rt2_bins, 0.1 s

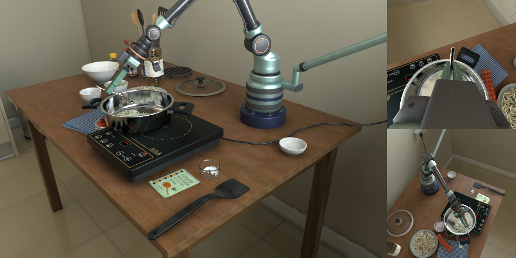R 495 -252 185, 60 -31 -74, -45 -89 0, 7. Camera 948 721 556, -57 -69 -45, -76 65 -3

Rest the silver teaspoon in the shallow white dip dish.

0 123 130 131 118 109 128 255
